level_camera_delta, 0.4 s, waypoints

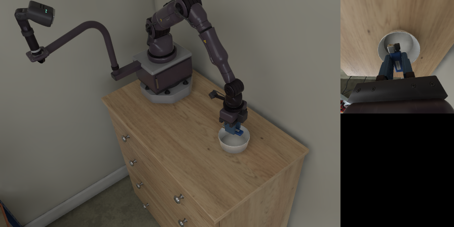R 128 880 843, -1 100 0, 66 0 75, 23. Camera 969, -8 68 73, 99 11 0

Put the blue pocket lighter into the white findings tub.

R504509501500500500490
